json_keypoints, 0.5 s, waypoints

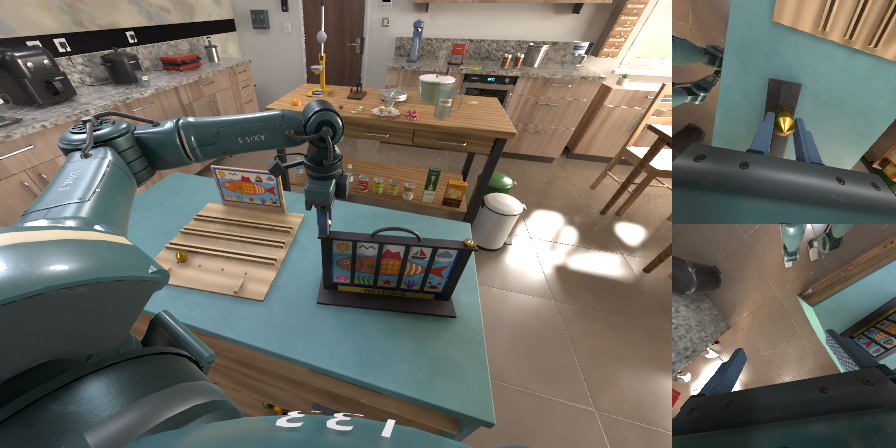R 320 -240 418, 0 0 -100, 0 100 0, 110. L 439 307 227, 0 0 -100, 91 42 0, 27. Base. Head 34 40. Camera 99 48 585, 63 43 -64, 56 -83 0
{"right": {"points": [319.6, -239.9, 537.8, 319.6, -304.9, 417.8, 319.6, -174.9, 417.8]}, "left": {"points": [439.3, 307.2, 346.6, 460.1, 316.6, 226.5, 417.6, 296.9, 226.7]}, "base": [0.0, 0.0, 0.000], "head": [0.599, 0.700]}

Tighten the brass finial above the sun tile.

{"right": {"points": [320.1, -239.5, 537.8, 320.1, -304.6, 417.8, 320.1, -174.6, 417.8]}, "left": {"points": [440.0, 307.4, 346.5, 449.0, 304.2, 226.5, 430.1, 310.6, 226.6]}, "base": [0.1, 0.0, 0.000], "head": [0.598, 0.700]}
